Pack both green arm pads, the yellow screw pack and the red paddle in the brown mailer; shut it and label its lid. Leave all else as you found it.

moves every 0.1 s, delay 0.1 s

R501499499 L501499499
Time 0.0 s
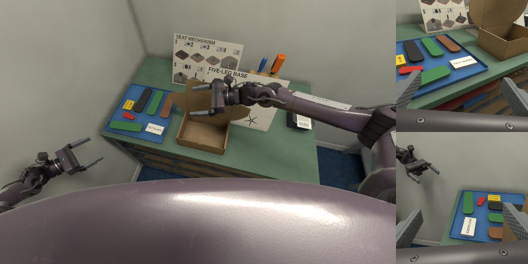C564 R495631348404527505504495600110e609580288 L386671312570525567569503427110e381587228

R503498496497501499500 L507502499498499498500
R506497492491502497500 L517508500495497495500
R511496489485505494500 L528514500490494491500
R515496486479508491496 L538517500486492488500
R518497486475510490500 L542518500482491486500
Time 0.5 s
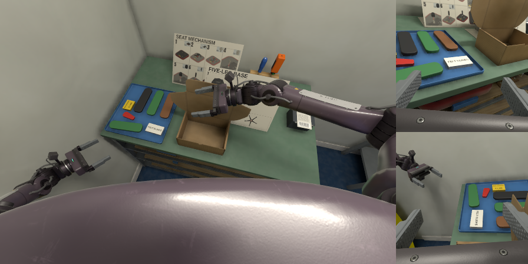C564 R499630343407538505512516598106e613576286 L398677313568526569573483434110e383590226

R520497488474512490493 L540516501480491485494
R522499491475514490500 L535514502479491485500
R523500494476515491493 L530512501478491485488
R523500497476517492500 L525508501477492486500
R524501498476518492494 L519505501476493487489
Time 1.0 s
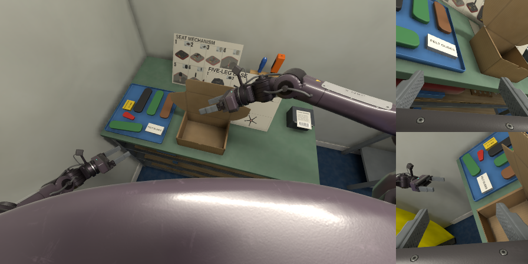C564 R509630340417555507540550577092e618572282 L414685314565533569572443460098e384593224

R524502500477519492500 L513503501476493489500
R524502502478520493494 L508502500475493490494
R524502502479521494500 L501501500475493491500
R525503503479521494494 L495499500475493492494
R525502503480522494500 L491498499474492494500
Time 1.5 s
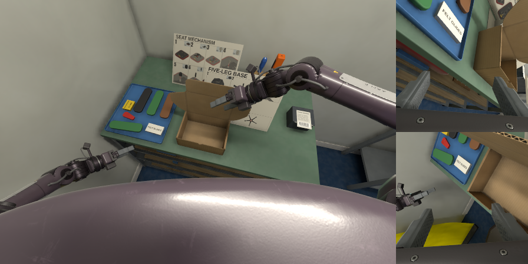C564 R523631342430571509571566524074e621568279 L418687315565551556558419507080e382589226

R525502504481523494495 L486496499474491495494
R525502503481523495500 L482495498475489497500
R525503503481524495494 L479494498475488498494
R525503503482524495500e500494502 L477493496475487499500
R525502502483524495497 L476492496476486501496
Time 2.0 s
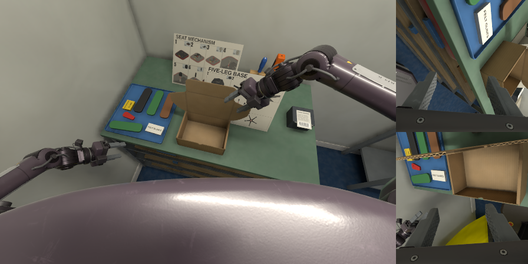C564 R536633344442581510576558472063e622567278 L409685315559569541547429552068e379584230

R525502501483525494500 L476492495477484502500
R525501500483525494500 L476492494478483502500
R525501498484525494500 L477493493479482503500
R526501497485526493500 L479493492480481504500
R526500496485526492500 L482494491480481505500
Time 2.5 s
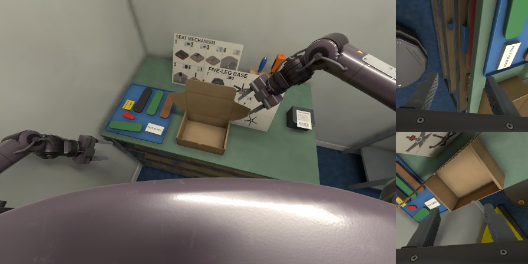C564 R551634345458591507552530420060e622564279 L394681311544587524522464591064e376577233

R526500495486526492500e497493507 L485495491481481506500
R526500493487525491500e499483505 L489496491483481506500
R527498492488524491500e499479506 L493498492484482507500
R523497492490520492500e498483505 L496499493487485507500
R516498493493515493500e497488505 L500500495491489505500
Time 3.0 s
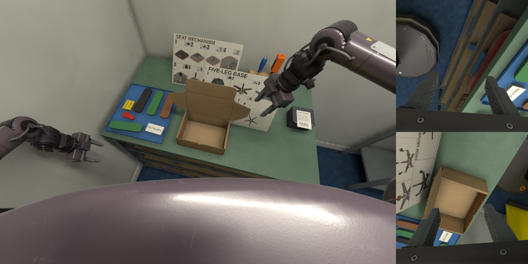C564 R565634342476597500513503401060e622556280 L388679307528596507490496599064e376578237

R509498496496508496500e496493505 L501500497495494503500
R504499498e498496504 L501500498498498501500
Re498499503
L501499498500500500500
hold
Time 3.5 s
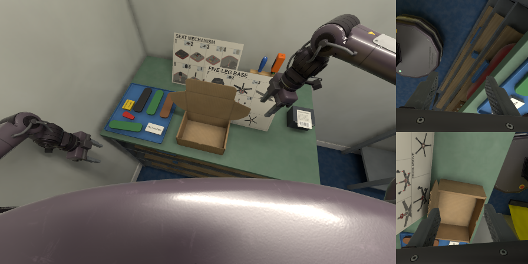C564 R567633341479598498506499400060e621554281 L388679307526597504485500599064e377579238

hold
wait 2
R501499498 L501498498
R501499497
hold
hold
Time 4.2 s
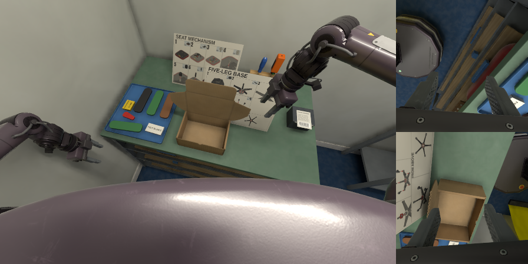C564 R567633341479598498506499400060e621554281 L388679306526597504485500599064e377579237

hold
B503503494
B511510480
B521520463
B529528449
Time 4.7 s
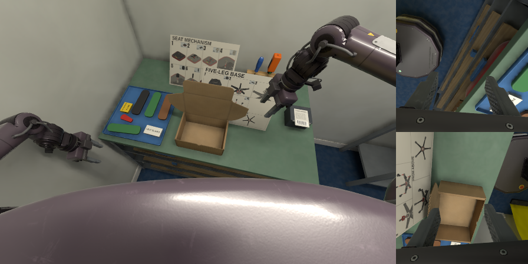C564 R566633342479598499506500400060e620554284 L388679308525597504485500599064e376579237

B534532440
B535531439
B531528446
B524522459
R506498494501501500500 L505495494 B514513475
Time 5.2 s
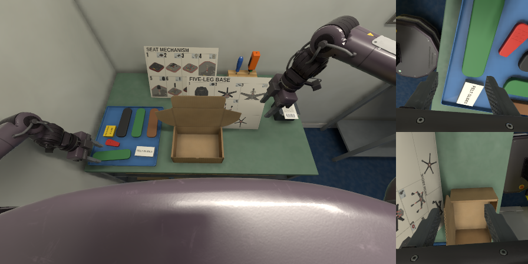C564 R568633340480598498506499400060e623554279 L389680306526596503485501599064e379579236

R505498494
hold
hold
hold
hold
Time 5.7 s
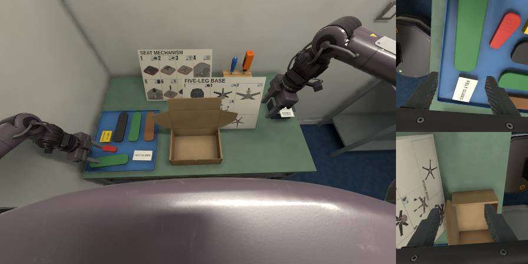C564 R567633341480598499505500400060e621554282 L388679307525597504485500599064e376579239

hold
hold
hold
hold
hold
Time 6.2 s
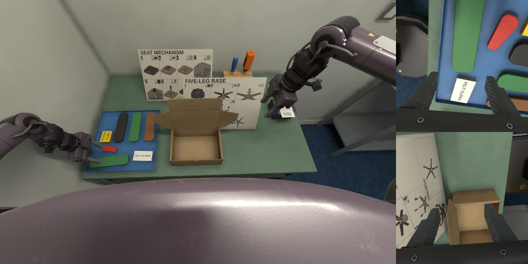C564 R567633340480598499505500400060e622554280 L389679306526597504485500599064e377579237

R501501499 L501500499
R500507500e498508503 L501507500e501510503
R500516500e498517503 L500515500e501519502
R500522499e498522502 L500521499e501524502
R501524499e499522502 L501524498e502525502
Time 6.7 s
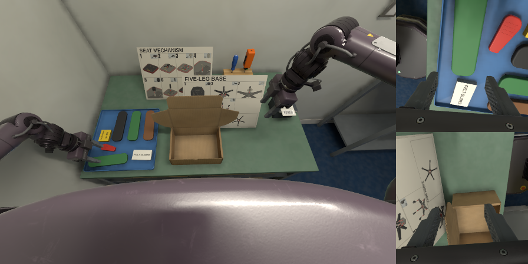C564 R567634341480598499505500400060e621555281 L388680307526597504485500599064e377580238

R501523498e499521502 L501523498e502524502
R501520498e499520502 L501519498e501522502
R501514499e499519502 L501513499e500519501
Re499511502 Le499511501
L500500499
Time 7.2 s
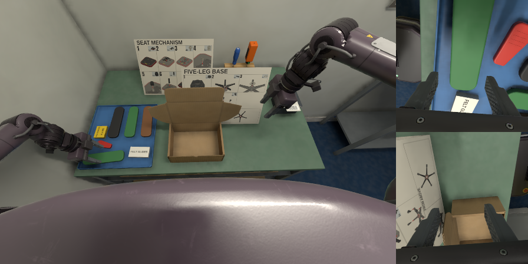C564 R567633341480598499505500400060e621554281 L389679306526597504485500599064e377579237

R500499498
hold
hold
L504511501
R501500499 L506523502500500500503
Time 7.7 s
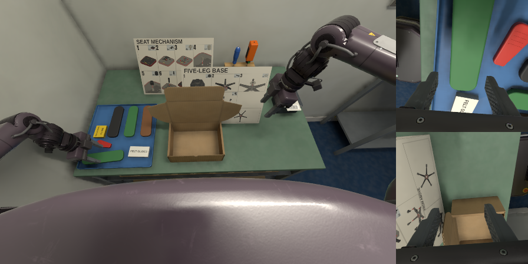C564 R567633341480598499505500400060e621554281 L388679307525597504485500599064e377579238

L508529502
L507528501
L506522499500500501500
L504514499
L503507499
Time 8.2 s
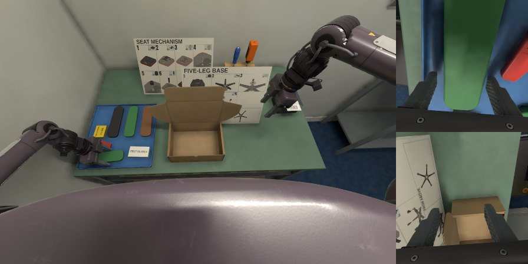C564 R567633341480598499505500400060e621554281 L392694308525597503485500599067e382589241

hold
hold
L500499499500500500484
hold
hold
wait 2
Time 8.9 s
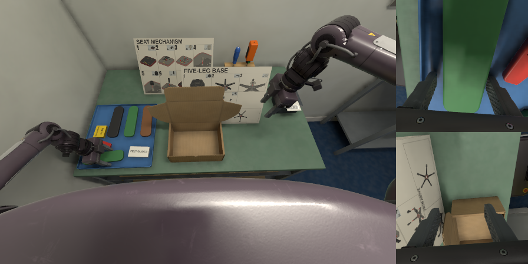C564 R567633341480598499505500400060e621554281 L392695308525597503485500599066e382590242

hold
L500497499
L500490499
L501481498501500500494
L502472496
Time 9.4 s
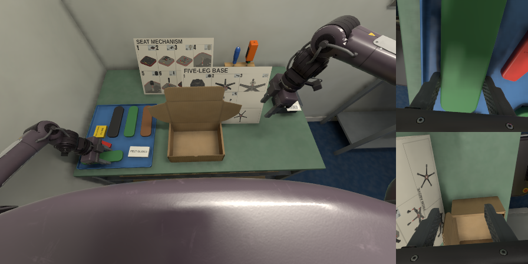C564 R567633341480598499505500400060e621554281 L392691308525597504485500599056e381587240

L503467496500500500500
L503471496
L502479497
L502489498
hold
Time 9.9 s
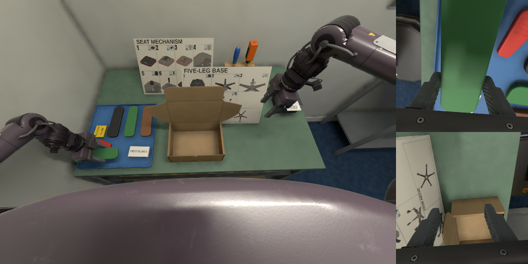C564 R567633341480598499505500400060e621554281 L393679307525597504485500599056e377579237

hold
hold
L511492497
L523485496
L537480496500501501500
L549478497500502502500
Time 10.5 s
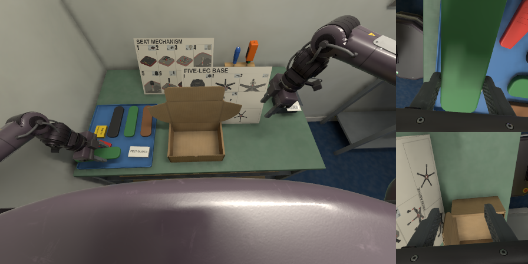C564 R567633341480598499505500400060e622554281 L398676306525597504485500599056e376577236

L556479499500502502500
L559481502500502501500e509519515
L559483505500502501500e511517527
L559485507499502502500e512514536
L559486508500502501500e516512543
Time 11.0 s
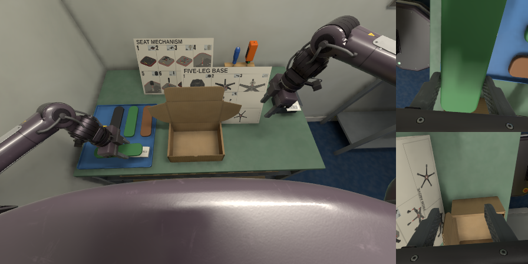C564 R567633341480598499505500400060e621554281 L428665307522597503488500599056e378582242

L560488509500502501500e519509547
L560490509500502500500e523505550
L561491509500502500500e527500552
L561494507500502499500e531495552
L561497506e535491551
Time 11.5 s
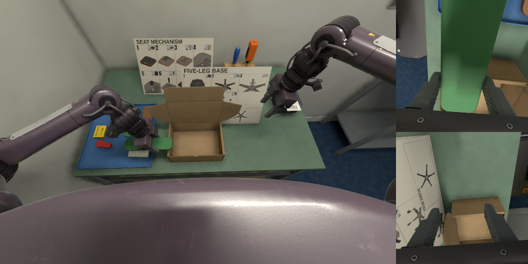C564 R567633341480598499505500400060e621554281 L465659314521598501492500600056e392585273

L561502503500501499500e539490547
L560507501500501498500e543496539
L557515500
L552524501501500498500
L540537506501499498500
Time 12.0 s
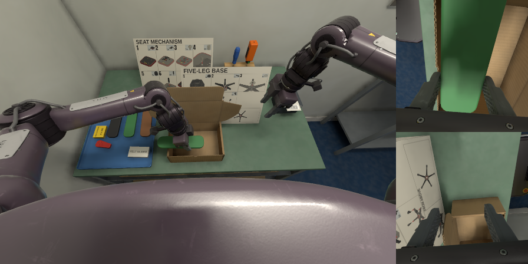C564 R567633340480598499505500400060e621554280 L495663316523597501494501600056e410584290

L525547513500499498500
L510546516500500498500
L499540516
L494530514
L493521509
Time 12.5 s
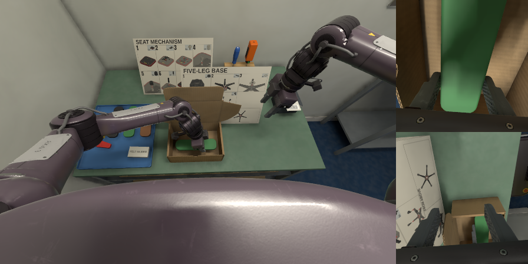C564 R567633340480598499505500400060e621554280 L507686323525597501494501600056e426594292

L495516504
L498513501501500500514
L498507500
L498502499
hold
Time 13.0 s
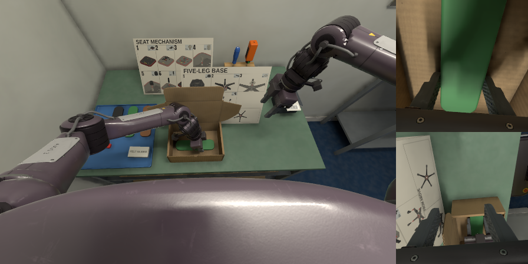C564 R567633340480598499505500400060e621554280 L506695326525597502494500600064e428597291

hold
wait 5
L498499499
hold
hold
hold
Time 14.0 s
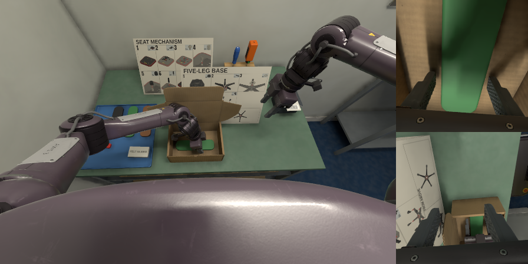C564 R567633340480598499505500400060e621554280 L505695326525597502494500600070e428597291

L497487498
L494473495
L488460490
L480453486501499500500
L468453489503495499500
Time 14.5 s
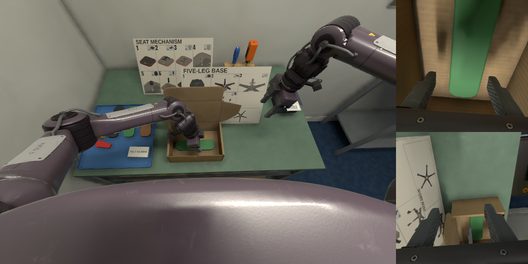C564 R567633340480598499505500400060e621554280 L500679322525597503493499600070e417592290

L458458495505490499500
L450471504506482498500
L445485511506475496500
L444494514506471495500
L447498515506470495500e466487465
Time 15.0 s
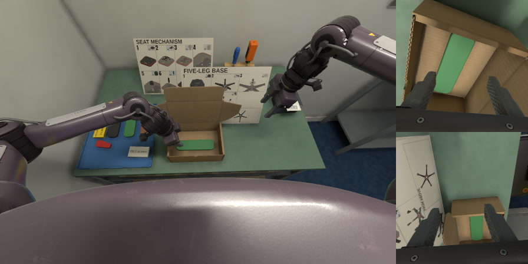C564 R567633340480598499505500400060e621554280 L477665324525594521462490592070e396585278

L449501515504470495500e473487470
L450502515503470494503e479488473
L450504516501469494500
L448505518499470495504
L447507522498470496500
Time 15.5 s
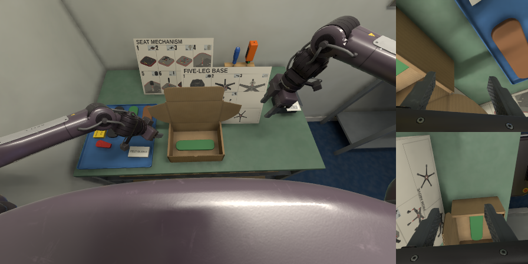C564 R567633341480598499505500400060e621554281 L446667335516591539414493550074e381578259

L446510526497471496500
L447511530496473497500
L449513532495475498500
L453515534496480499500
L459516532497485500500
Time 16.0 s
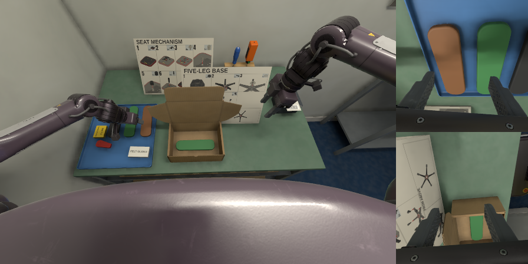C564 R567633341480598499505500400060e621554281 L417675351502593536400501503074e384581263

L470513525498491501500e516507522
L482510517e513504518
L492505508
L497501501
hold
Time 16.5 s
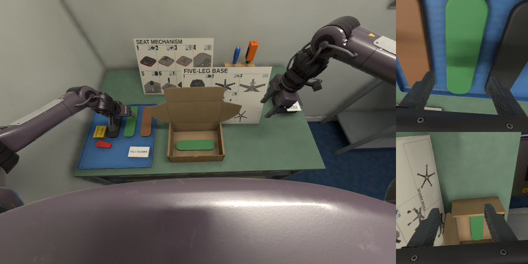C564 R567633340480598499505500400060e621554280 L407680359498594534400500495074e388583269

hold
hold
hold
L501500499
L502500499
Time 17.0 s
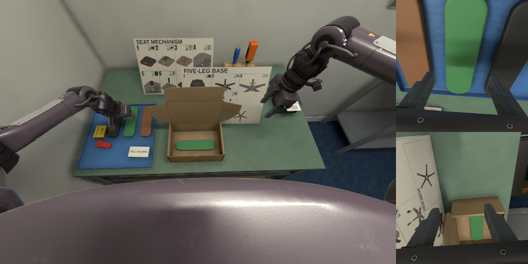C564 R567633340480598499505500400060e621554280 L407680359498594534400500495074e388583269

hold
hold
hold
L500510503
L500522508
L500528509
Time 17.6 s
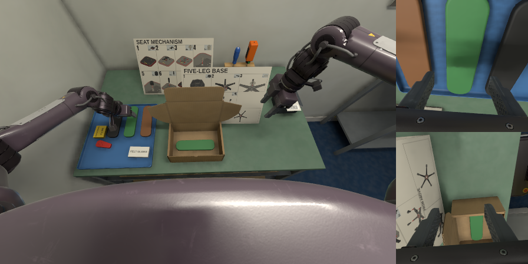C564 R567633340480598499505500400060e621554281 L407682360498594534400500495074e390584270

L500526509500501500500
L500520506
L500513503
L500506501
L500501499
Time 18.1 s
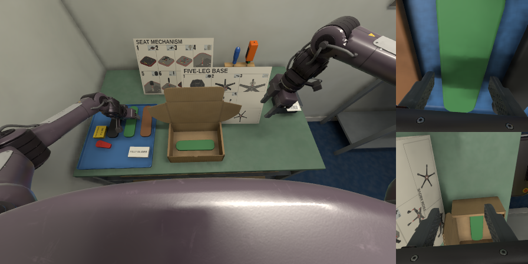C564 R567633340480598499505500400060e621554280 L407695365499594534400500496074e399591276

hold
L500499499500500500477
L500499499
hold
hold
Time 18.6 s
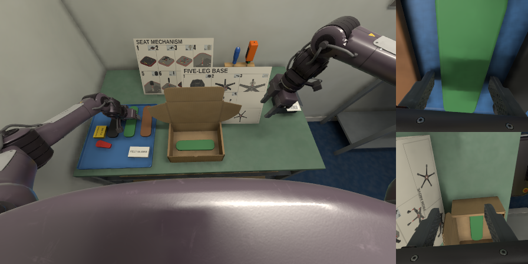C564 R567633340480598499505500400060e621554280 L407695365499594534400500496074e399591277

hold
hold
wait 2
L500498499
L500490499
L500481498
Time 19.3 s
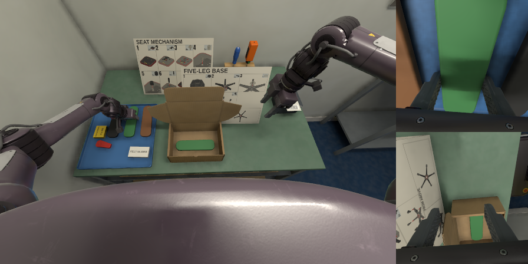C564 R567633340480598499505500400060e621554280 L407695365499594534400500496055e399591276

L501472496
L502466494
L502470494
L501480496e494490500
L500489498
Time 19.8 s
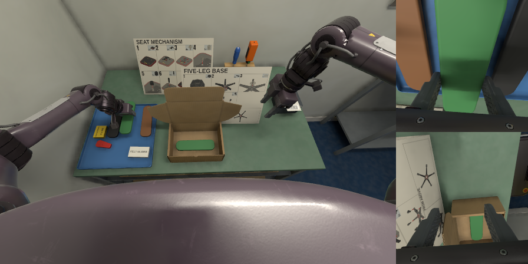C564 R567633340480598499505500400060e621554280 L408681363499594534400500496055e392585272

hold
hold
hold
hold
hold
hold
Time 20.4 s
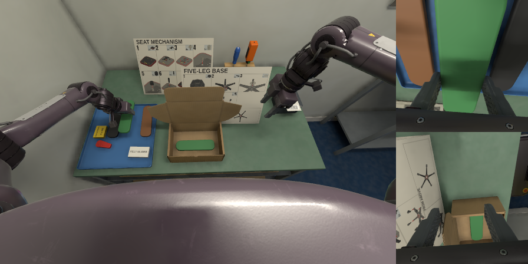C564 R567633340480598499505500400060e621554280 L408679363499594534400500496055e390583272

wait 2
L504494488500505500500
L510489476500512500500
L518487464500520500500
L526486455500526500500
L532486454499529499500
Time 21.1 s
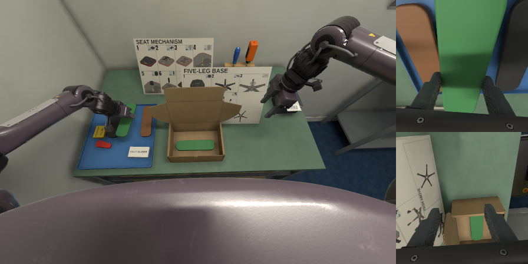C564 R567633340480598499505500400060e622554280 L414674351506594533402499519055e382578262

L536488456499530499500
L539490460499530500500
L542491463499530500500
L544491469499530499500
L545491473499530499500e505501513
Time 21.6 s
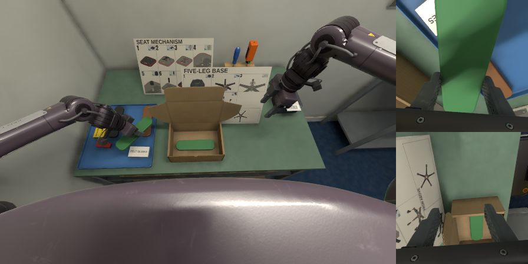C564 R567633341480598499505500400060e621554281 L433669332522594525424500565055e379574257

L549491477500530499500
L552492482500530500500
L556493485500529500500
L559494487500526499500
L560496489500521499500
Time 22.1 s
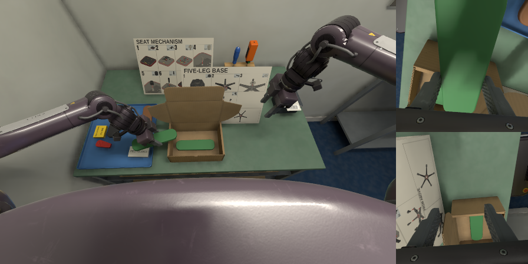C564 R567633341480598499505500400060e621554281 L464664320533594507477501597055e388580271

L559498490500515500500e537513536
L559501492501508500500e539513532
L557507494e541516526
L548521501
L536534509
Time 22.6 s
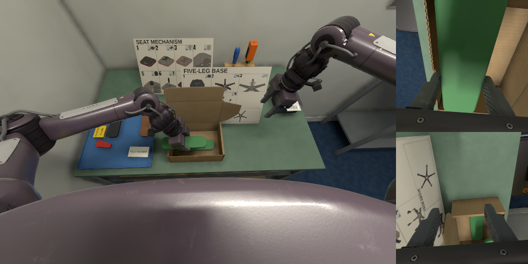C564 R567633340480598499505500400060e621554280 L496667317534594501496501600055e408589287

L517539515501500500500
L501536517
L494528514
L493520509
L495515505
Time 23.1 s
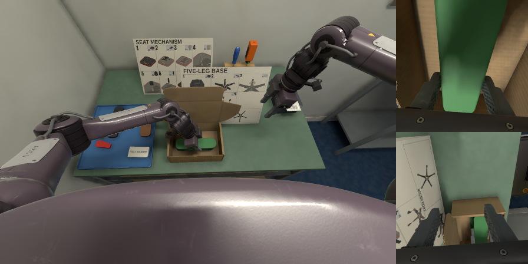C564 R567633340480598499505500400060e621554280 L503685324534594501496501600055e418594288

L498513501501499500515
L499507499
L498501499500500500500
L498499500
hold
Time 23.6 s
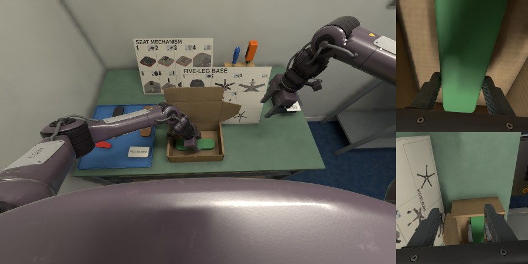C564 R567633340480598499505500400060e621554280 L502690326534594501495500600069e419596288

hold
hold
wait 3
L498499499
hold
hold
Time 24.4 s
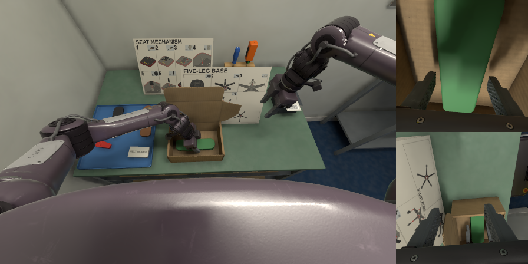C564 R567633340480598499505500400060e621554280 L501690326534594501495500600070e419596288

hold
L495488498
L489476495
L475468490e470484495
L461465486500499499500e459480488
L452466488501496499500e454478480
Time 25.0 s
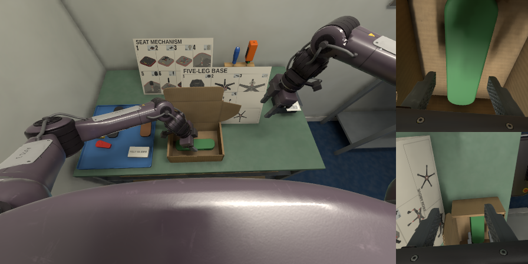C564 R567633340479598499505500400060e620554280 L496681324534594502495500600070e411592286

L447470492501493499500
L443478500501486499500
L440486507502479499500
L439495511502474499500
L439501512501471499510
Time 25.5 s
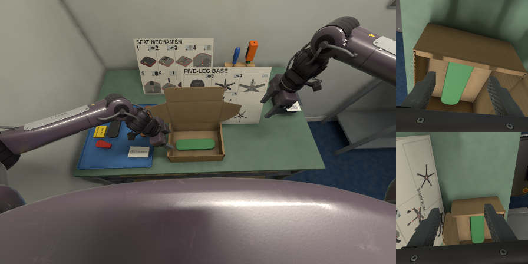C564 R567633340480598499505500400060e621554281 L467668322534593512474497596070e387581269

L439505509499469499500
L439507505498469499519
L438508502497470500500
L437509500496472501513
L437509499496474502500
